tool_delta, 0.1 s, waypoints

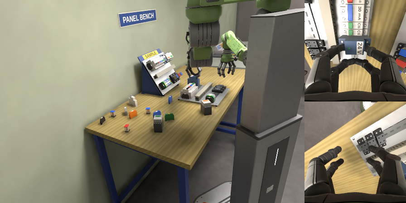R 494 484 1389, 0 100 -1, -89 -1 -46, 65, tips 18 -41 146, 18 40 147, -18 40 146, -18 -40 146. L 266 483 1416, 0 100 -1, -82 1 57, 37, tips 19 25 146, 18 -29 147, -18 -4 139, -18 5 139. Base. Camera 614, -4 42 90, 99 10 0

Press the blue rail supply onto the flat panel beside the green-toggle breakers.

R500500500501500500501i500500501m500500500r500500500 L500500516499499497486t499455473i502561454m500535473r500465473 B500500500
